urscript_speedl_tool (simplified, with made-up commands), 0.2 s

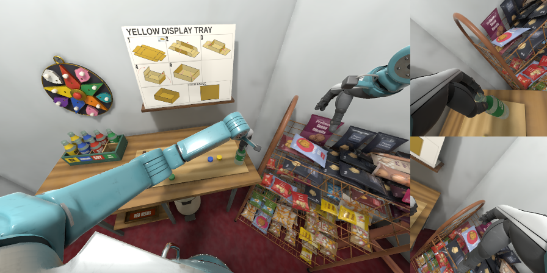R 382 256 354, 0 100 0, 26 0 96, 96, tips 15 -12 123, 21 106 124, 4 106 125. L 172 468 413, 1 100 3, -58 3 -82, 15, tips 15 -33 124, 21 -64 125, 4 -62 125. Base. Camera 595, 0 70 72, 100 0 0

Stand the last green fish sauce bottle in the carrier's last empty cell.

right: speedl(in_tool([0.000, 0.000, 0.000, 0.00, 0.00, 0.00]), a=5)
right: rq_move(0)
right: set_thumb([0.000, 0.000, 0.000])
right: set_index([0.000, 0.000, 0.000])
right: set_middle([0.000, 0.000, 0.000])
left: speedl(in_tool([0.000, 0.000, 0.000, 0.00, 0.00, 0.00]), a=5)
left: rq_move(255)
left: set_thumb([0.000, 0.006, 0.000])
left: set_index([0.000, 0.000, 0.000])
left: set_middle([0.004, 0.005, -0.003])
set_base([0.000, 0.000, 0.00])
